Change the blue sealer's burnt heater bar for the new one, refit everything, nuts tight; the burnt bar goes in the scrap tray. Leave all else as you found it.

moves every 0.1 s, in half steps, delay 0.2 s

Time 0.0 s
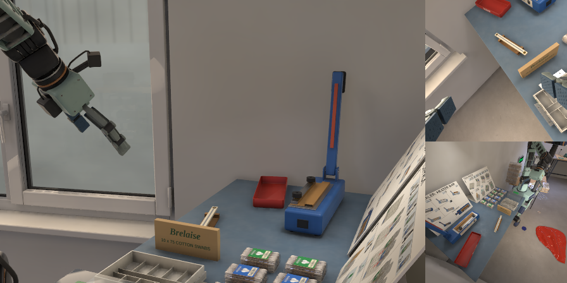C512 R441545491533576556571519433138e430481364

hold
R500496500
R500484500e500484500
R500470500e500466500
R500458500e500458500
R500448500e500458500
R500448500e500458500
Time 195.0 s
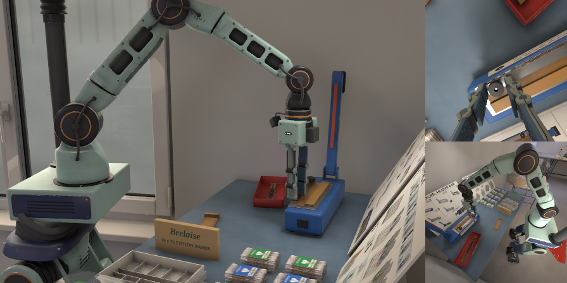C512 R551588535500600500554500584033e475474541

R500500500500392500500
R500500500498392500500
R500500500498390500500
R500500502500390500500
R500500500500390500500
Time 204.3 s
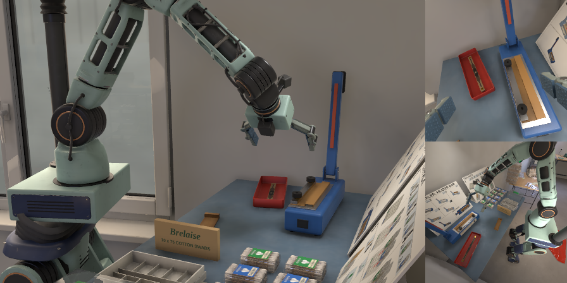C512 R543559540532565569590501457138e458463527

done
